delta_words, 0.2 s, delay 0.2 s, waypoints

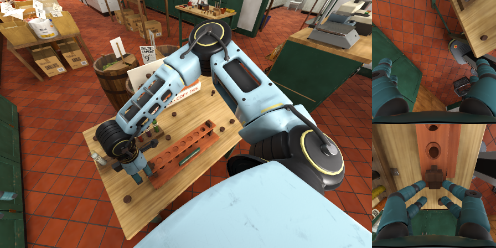R -163 485 164, 0 100 0, 62 0 -78, 30, tips 19 -23 131, 19 23 131, -19 23 131, -19 -23 131. L -471 337 31, 0 100 0, 100 0 6, 112, tips 19 82 121, 19 -82 121, -19 -82 121, -19 81 121. Base. Head -39 52. Camera 589, 0 79 62, 100 0 0

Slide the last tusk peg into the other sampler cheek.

R up 54 cw 1 open 1t500500500i500500500m500500500r500500499 L right 1 away 1 tipaway 0t499500500i500500500m500500500r500501499 B500501500 E501500
